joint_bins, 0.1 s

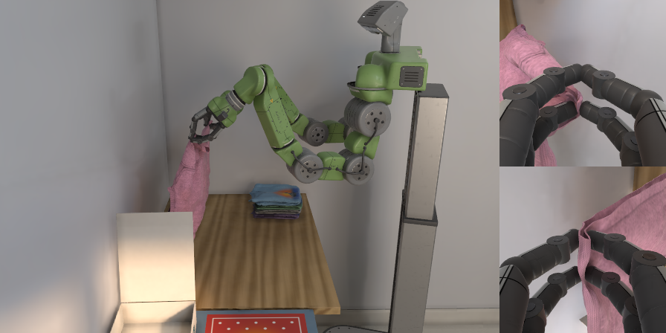R joints -36 31 51 61 125 119 -26, 639 137 495, 71 21 -67, -65 -15 -74, 0, tips 20 -7 148, 18 8 148, -18 8 148, -18 -7 148. L joints 31 12 73 73 67 -139 -133, 569 433 534, 74 19 -64, 62 17 77, 0, tips 19 3 147, 18 -6 148, -18 -12 145, -18 4 146. Torso joints 785. Base. Camera 14 1681 910, 28 -90 -33, -96 -29 -1

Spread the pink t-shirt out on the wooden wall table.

127 128 128 128 127 128 128 0 128 128 128 128 128 128 128 128 128 128 128 128 129 128 128 128 129 128 128 0 128 128 128 128 128 128 128 128 128 128 128 128 128 128 128 128
